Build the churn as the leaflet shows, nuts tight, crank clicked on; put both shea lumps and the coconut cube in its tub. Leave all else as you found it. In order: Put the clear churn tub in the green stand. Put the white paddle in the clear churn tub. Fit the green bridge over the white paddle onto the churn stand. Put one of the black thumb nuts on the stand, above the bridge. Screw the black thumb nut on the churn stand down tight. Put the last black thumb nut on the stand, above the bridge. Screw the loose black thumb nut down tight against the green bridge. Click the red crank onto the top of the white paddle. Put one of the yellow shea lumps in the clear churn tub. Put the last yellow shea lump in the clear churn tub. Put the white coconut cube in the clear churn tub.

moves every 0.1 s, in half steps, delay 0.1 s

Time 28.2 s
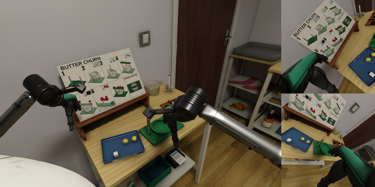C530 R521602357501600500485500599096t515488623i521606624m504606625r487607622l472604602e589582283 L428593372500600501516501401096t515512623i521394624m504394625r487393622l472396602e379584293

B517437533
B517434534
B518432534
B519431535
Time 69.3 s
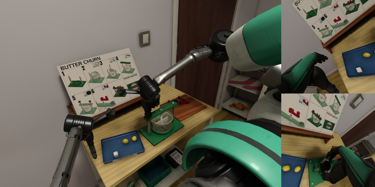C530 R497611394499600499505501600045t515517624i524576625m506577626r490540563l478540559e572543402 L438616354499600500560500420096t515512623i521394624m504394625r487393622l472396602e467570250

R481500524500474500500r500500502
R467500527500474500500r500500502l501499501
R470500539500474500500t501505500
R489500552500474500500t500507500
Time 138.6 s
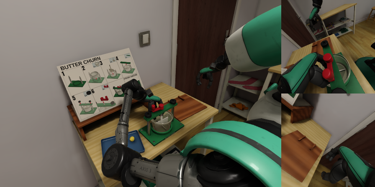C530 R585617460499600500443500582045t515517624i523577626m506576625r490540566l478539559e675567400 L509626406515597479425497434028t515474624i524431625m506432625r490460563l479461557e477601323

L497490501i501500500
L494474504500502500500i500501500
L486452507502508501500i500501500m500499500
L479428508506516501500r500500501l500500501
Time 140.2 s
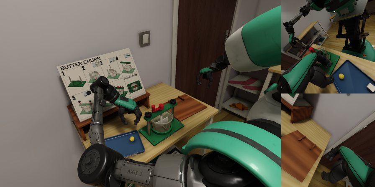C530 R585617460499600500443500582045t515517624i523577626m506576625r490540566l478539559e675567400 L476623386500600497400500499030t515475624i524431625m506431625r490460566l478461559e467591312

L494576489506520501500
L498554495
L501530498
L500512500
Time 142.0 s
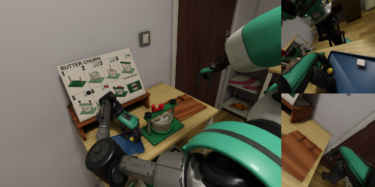C530 R585618460499600500443500582045t515517624i523577626m506576625r490540566l478539559e675567400 L475642385499600500408500538034t515477624i524429625m507429625r490460566l478461559e469591318

hold
hold
Lt500497500i500503500m500503500
L500500500t500495500i500505500m500505500
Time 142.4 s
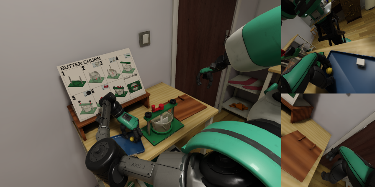C530 R585617460499600500443500582045t515517624i523577626m506576625r490540566l478539559e675567400 L475642385499600500408499538033t515477624i524429625m507429625r490460566l478461559e469591318

Li500505500m500505500
Lt500496500i500505500m500505500
Lt500496500i500505500m500505500
Li500505500m500505500
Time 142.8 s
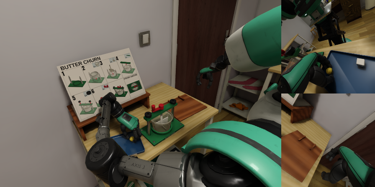C530 R585617460499600500443500582045t515517624i523577626m506576625r490540566l478539559e675567400 L475642385499600500408499538021t515472624i524436626m507436625r490460566l478461559e469591318

Lt500496500m500503500
Lt500498499i499501499m500501499
L500498500r500500498l501500498
L500486500
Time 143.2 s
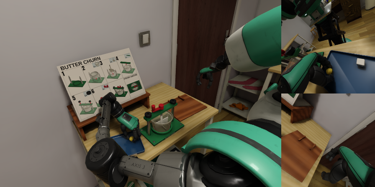C530 R585617460499600500443500582045t515517624i523577626m506576625r490540566l478539559e675567400 L475642385499600500408500538019t515471624i523438625m507437625r490460565l479461558e469591318

L500474500r500500498
L501470498
L501474498
L500484500
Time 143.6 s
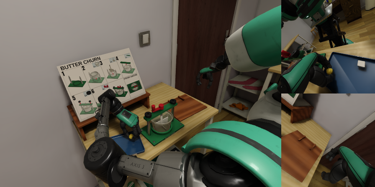C530 R585617460499600500443500582045t515517624i523577626m506576625r490540566l478539559e675567400 L475636385499600500408499538019t515471624i523438625m507437625r490460564l479461557e468589318

hold
hold
hold
L502484501r500499499l500500499e494484498
L502466501500498500500e490472498
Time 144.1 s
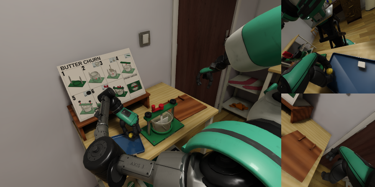C530 R585617460499600500443500582045t515517624i523577626m506576625r490540566l478539559e675567400 L475636385499600500408500538019t515471624i523438625m507437625r490460564l479461557e468588318

L504446506497486501500e490470498
L509434510494474499500e493474501
L513428516492468499500
L517426522492466499500
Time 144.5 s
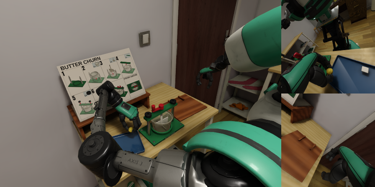C530 R585617460499600500443500582045t515517624i523577626m506576625r490540566l478539559e675568400 L477624387499600497403500526019t515471624i523438625m507437625r490459563l479461557e466582318

L523430527492466499500
L528434532492466499500
L534438536492466499500
L537444542492466499500
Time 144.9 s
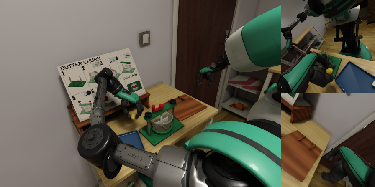C530 R585617460499600500443500582045t515517624i523577626m506576625r490540566l478539559e675568400 L482609393502600491400502500019t515471624i523438625m507437625r490459563l479461557e468577322

L544456545492466499500
L552470546492466499500e513480521
L558494542492466499500e511494515
L559516536494466499500
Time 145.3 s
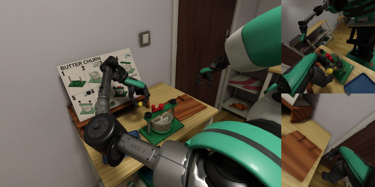C530 R585617460499600500443500582045t515517624i523577626m506576625r490540566l478539559e675567400 L492600402506599485403502475019t515471624i523438625m507437625r490459563l479461557e471574328

L554542525494466499500
L546558515494466499500
L537568505492466499500
L529570499492468499500
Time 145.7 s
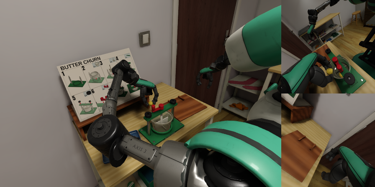C530 R585618460499600500443500582045t515517624i523577626m506576625r490540566l478539559e675567400 L503610408510598482413500451019t515471624i523438625m507437625r490459563l479461557e471580326

L524564495494472499500
L518556493496476500500
L512542492
L507530494500496500500
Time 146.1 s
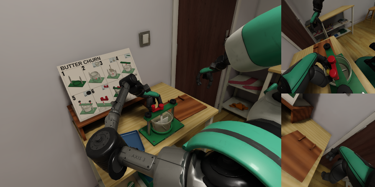C530 R585617460499600500443500582045t515517624i523577626m506576625r490540566l478539559e675567400 L508623407514597479424497435019t515471624i523438625m507437625r490459563l479461557e469587321

L503516497
hold
hold
hold
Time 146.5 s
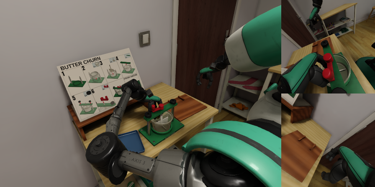C530 R585617460499600500443500582045t515517624i523577626m506576625r490540566l478539559e675567400 L509626406514597480425497434019t515471624i523438625m507437625r490459563l479461557e469588321

hold
Lt499499500
Lt500499500
Lt500501500i500499500m500499500
Lt500501500i500498500m500498500
Lt500502500i500497500m500497500
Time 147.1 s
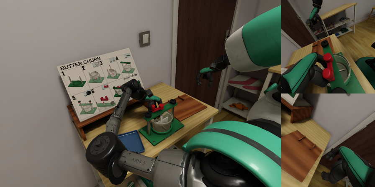C530 R585617460499600500443500582045t515517624i523577626m506576625r490540566l478539559e675567400 L509626406514597480425497434021t515472624i523437625m507436625r490459563l479461557e469588321

Lt500502500i500497500m500496500
Li500497500r500500502l500500502
hold
L500498500t501501500i500498500
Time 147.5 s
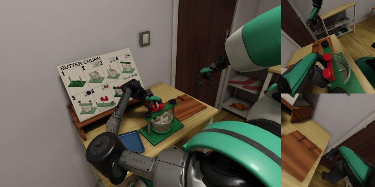C530 R585617460499600500443500582045t515517624i523577626m506576625r490540566l478539559e675567400 L509626406514597480424497434026t514474624i523433625m507433625r490459564l479461558e469588321

L495484502m500499500r500501501l500500501
L489464504
L482440507504506502500r500500501
L472422505506510502500
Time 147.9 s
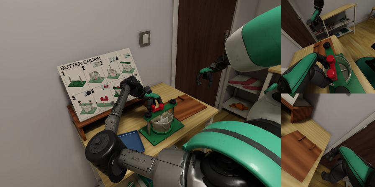C530 R585617460499600500443500582045t515517624i523577626m506576625r490540566l478539559e675567400 L507619407514597480423498436028t515474624i523432625m507432625r491460565l479461559e469585322

L458412497507512503500
L443414486507512503500l500500501
L427436467507512503500
L418464448507512503500e473480456
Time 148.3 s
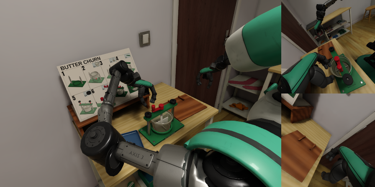C530 R585617460499600500443500582045t515517624i523577626m506576625r490540566l478539559e675567400 L495602404510598485418499443028t515474624i523432625m507432625r491459566l478461560e467578320

L419496435507514505500
L422524428507514505500
L431544427507514503500
L437554429507512503500
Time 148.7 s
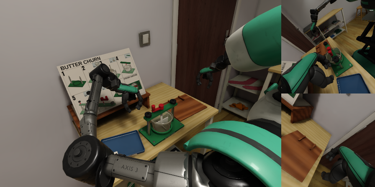C530 R585617460499600500443500582045t515517624i523577626m506576625r490540566l478539559e675567400 L478606389505599490413500451028t515474624i523432625m507432625r491459566l478461560e461579306

L441562429507512503500
L445568431507512503500e491514431
L450574435507514505500e495510435
L453576436507514505500
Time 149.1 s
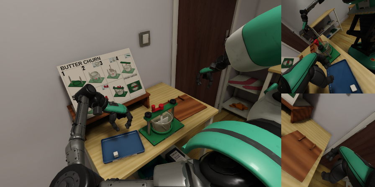C530 R585617460499600500443500582045t515517624i523577626m506576625r490540566l478539559e675567400 L466620374502600496408500460028t515474624i523432625m507432625r491459566l478461560e459583290

L459572443507512503500
L467568451506510502500
L479554467504506502500
L488536482
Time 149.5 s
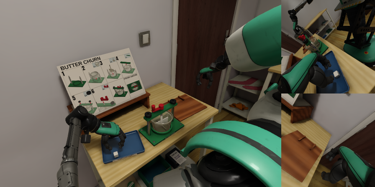C530 R585617460499600500443500582045t515517624i523577626m506576625r490540566l478539559e675567400 L459635364500600500406500467028t515474624i523432625m507432625r491459566l478461560e460586281

L494518493
hold
hold
L502498501
hold
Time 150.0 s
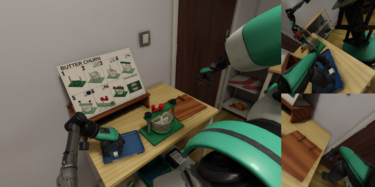C530 R585617460499600500443500582045t515517624i523577626m506576625r490540566l478539559e675567400 L458637363500600500406500467028t515474624i523432625m507432625r491459566l478461560e460587281

hold
L504508502499498502500t500503500i500498500m500498500
L507518503
L506524502500498500500
L502522501
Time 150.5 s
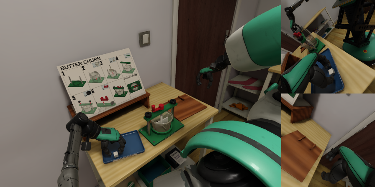C530 R585617460499600500443500582045t515517624i523577626m506576625r490540566l478539559e675567400 L459640364499600500406499466032t515477624i523430625m507430625r491459566l478461560e461588281

L500512500
hold
hold
Lt500498500i500501500m500502500
Lt500492500i500506500m500508500
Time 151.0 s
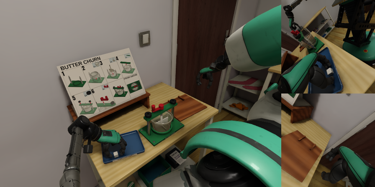C530 R585617460499600500443500582045t515517624i523577626m506576625r490540566l478539559e675567400 L459642364499600500406499465032t515477624i523430625m507430625r491459566l478461560e461588281

Lt500497500i500503500m500502500
Lt500497500i500500501m500501500r500500499l501500498
Li500500501m500502500r499500500l501500500
Lt500497500i500504500m500505500
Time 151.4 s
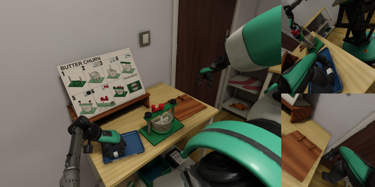C530 R585617460499600500443500582045t515517624i523577626m506576625r490540566l478539559e675567400 L459642364499600500406499465024t515472624i523433626m507435625r490459565l479461559e461588281

Lt500497500i500506500r500500501l500500501
Lt500496500i500506500m500504500
Lt500497500
Lt500499499i500501499m500501499
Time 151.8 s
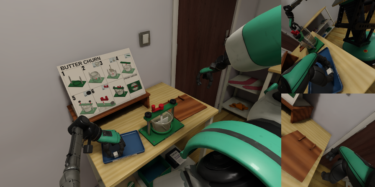C530 R585617460499600500443500582045t515517624i523577626m506576625r490540566l478539559e675567400 L459642364499600500406499465017t515470624i524438626m507439626r490459566l479461560e461588281

L500498500t500498499i500501499r500500498l500500498
L500488500t500496499i500503499m499502499r500500497
L500474500l500500497
L500470500r500500497
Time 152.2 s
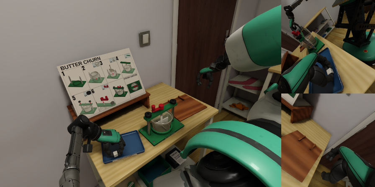C530 R585617460499600500443500582045t515517624i523577626m506576625r490540566l478539559e675567400 L459639364499600500406499465016t515470624i524439625m506439625r490459564l479461558e461587281

L500474500m500502500
L500484500l500499499
hold
hold
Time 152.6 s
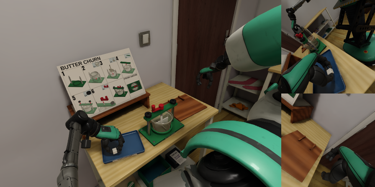C530 R585617460499600500443500582045t515517624i523577626m506576625r490540566l478539559e675567400 L459636364499600500406499465016t515470624i524439625m506439625r490459562l478460556e460586281

hold
L507484505
L512466514
L522448531496496498500e495484522
L532434546493490497500
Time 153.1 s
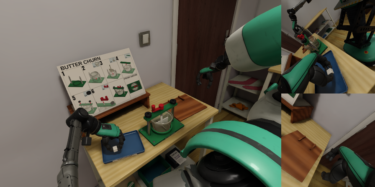C530 R585617460499600500443500582045t515517624i523577626m506576625r490540566l478539559e675567400 L461631366499600500406499465016t515470624i524439625m506439625r490459562l478460556e460585283

L543426557493488497500
L549424564493488497500
L553428569491486496500
L557432570492486494500
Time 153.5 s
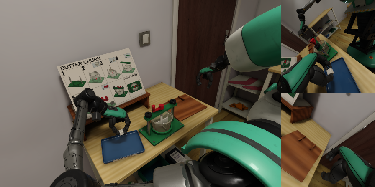C530 R585617460499600500443500582045t515517624i523577626m506576625r490540566l478539559e675567400 L470615379502600494410499457016t515470624i524439625m506439625r490459562l478460556e460582297

L563440571492486494500
L567448572493486497500e517476572
L573462573493488497500e521478572
L579480571493488497500e527488570
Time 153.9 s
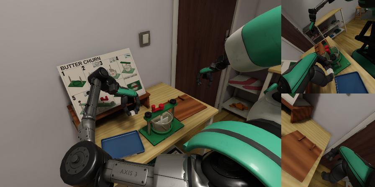C530 R585617460499600500443500582045t515517624i523577626m506576625r490540566l478539559e675567400 L484603394506599488415499448016t515470624i524439625m506439625r490459562l478460556e463577313

L582514561493486497500e528504558
L579542549493486495500e525516539
L566568528493488495500
L550582510493488497500
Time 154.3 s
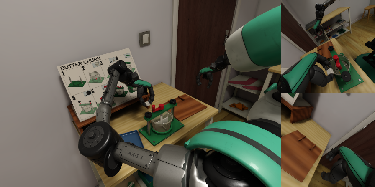C530 R585617460499600500443500582045t515517624i523577626m506576625r490540566l478539559e675567400 L501608407511598482420498440016t515470624i524439625m506439625r490459562l478460556e469580323

L534578497494490498500
L522564494497492497500
L514548493
L509532493
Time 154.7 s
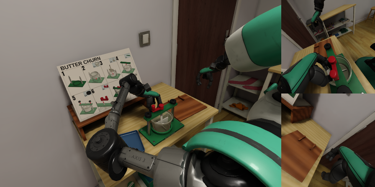C530 R585617460499600500443500582045t515517624i523577626m506576625r490540566l478539559e675567400 L508623407515597479424497435016t515470624i524439625m506439625r490459562l478460556e470587321

L504516495
hold
hold
hold
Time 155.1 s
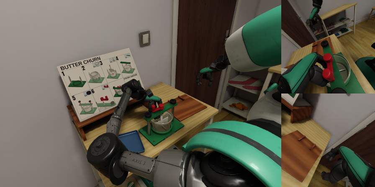C530 R585617460499600500443500582045t515517624i523577626m506576625r490540566l478539559e675567400 L509626406515597479425497434016t515470624i524439625m506439625r490459562l478460556e470588321

hold
Lt501497500i500501500
Lt500499500m500501500
Lt500501500i500499500m500499500
Lt500501500i500499500m500498500
